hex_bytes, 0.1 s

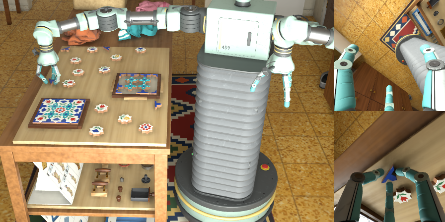R -521 986 1792, 0 100 0, 92 0 39, 33, tips 0 -22 147, 22 13 146, -22 13 146. L 397 794 1369, 0 100 0, -96 0 27, 142, tips 0 82 147, 71 -41 147, -71 -41 147. Base. Camera 1018, 1 54 84, 100 -1 0

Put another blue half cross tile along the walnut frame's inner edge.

800800800800800800D308008148007F180080080C7F9800800800800800800800000800800800800800800800800800800800800
